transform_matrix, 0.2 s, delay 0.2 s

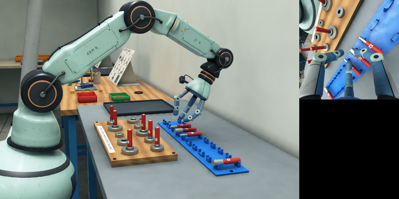R 446 50 69, -57 -1 -82, 82 0 -57, 31, tips 0 -24 147, 21 12 147, -20 12 146. Base. Camera 7 -1081 380, 27 94 -20, 96 -27 0
matrix: -0.010 0.819 -0.573 0.446 1.000 0.004 -0.011 0.050 -0.007 -0.573 -0.819 0.069; gripper: 0.031; thumb: 0.000 -0.024 0.147; index: 0.021 0.012 0.147; middle: -0.020 0.012 0.146
base: 0.000 0.000 0.000

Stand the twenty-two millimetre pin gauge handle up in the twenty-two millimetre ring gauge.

matrix: -0.010 0.745 -0.667 0.477 1.000 -0.001 -0.016 0.050 -0.013 -0.667 -0.745 0.046; thumb: 0.000 -0.023 0.146; index: 0.020 0.012 0.146; middle: -0.021 0.012 0.146
